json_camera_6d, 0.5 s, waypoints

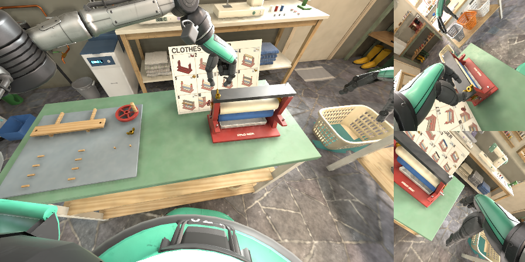R 482 -81 411, 0 58 82, -26 -79 56, 96, tips 15 -12 123, 21 106 124, 4 106 125, -13 107 122, -28 104 102. L 73 -157 455, 0 57 82, -100 -2 1, 15, tips 15 -26 124, 15 -68 126, 6 -44 73, -10 -41 65, -22 -39 58. Base. Head 6 50. Camera 546, -1 -58 -82
{"right": {"position": [0.482, -0.081, 0.411], "rotation": [-0.966, 0.208, -0.152, -0.258, -0.790, 0.557], "gripper": 0.096, "thumb": [0.015, -0.012, 0.123], "index": [0.021, 0.106, 0.124], "middle": [0.004, 0.106, 0.125], "ring": [-0.013, 0.107, 0.122], "little": [-0.028, 0.104, 0.102]}, "left": {"position": [0.073, -0.157, 0.455], "rotation": [-0.024, 0.821, -0.570, -1.000, -0.021, 0.010], "gripper": 0.015, "thumb": [0.015, -0.026, 0.124], "index": [0.015, -0.068, 0.126], "middle": [0.006, -0.044, 0.073], "ring": [-0.010, -0.041, 0.065], "little": [-0.022, -0.039, 0.058]}, "base": [0.000, 0.000, 0.000], "head": [0.106, 0.871]}

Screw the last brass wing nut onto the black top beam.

{"right": {"position": [0.482, -0.081, 0.411], "rotation": [-0.966, 0.208, -0.153, -0.258, -0.789, 0.557], "gripper": 0.096, "thumb": [0.015, -0.012, 0.123], "index": [0.021, 0.106, 0.124], "middle": [0.004, 0.106, 0.125], "ring": [-0.013, 0.107, 0.122], "little": [-0.028, 0.104, 0.102]}, "left": {"position": [0.072, -0.157, 0.456], "rotation": [-0.024, 0.821, -0.571, -1.000, -0.022, 0.010], "gripper": 0.014, "thumb": [0.015, -0.026, 0.124], "index": [0.015, -0.068, 0.125], "middle": [0.006, -0.044, 0.073], "ring": [-0.010, -0.040, 0.066], "little": [-0.022, -0.039, 0.059]}, "base": [0.004, -0.019, 0.002], "head": [0.106, 0.871]}
